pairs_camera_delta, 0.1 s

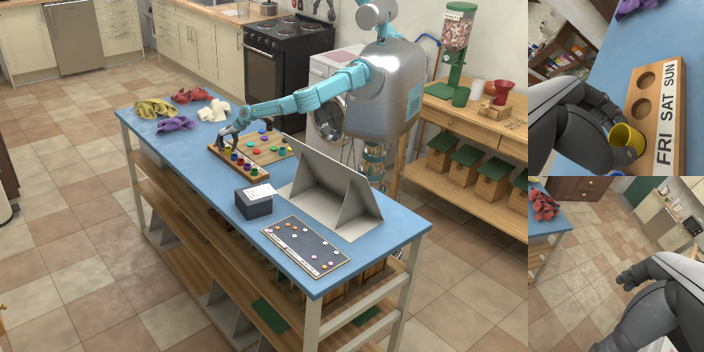R 323 -872 2445, 0 84 54, -79 -33 51, 96, tips 15 -12 123, 21 106 124, 4 106 125. L -165 -127 2089, -1 84 54, 98 13 -17, 26, tips 15 -26 124, 24 -66 125, 6 -67 125. Base. Camera 1090, 0 -84 -55

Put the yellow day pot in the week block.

R: position x=+0 y=+0 z=+0 | L: position x=+0 y=+5 z=+3 grip=-15 thumb thumb_x=+2 thumb_y=-20 thumb_z=-6 index index_x=-1 index_y=+11 index_z=-3 middle middle_x=+0 middle_y=+10 middle_z=-4 | base forward=+0 left=+0 turn_left=+0.0
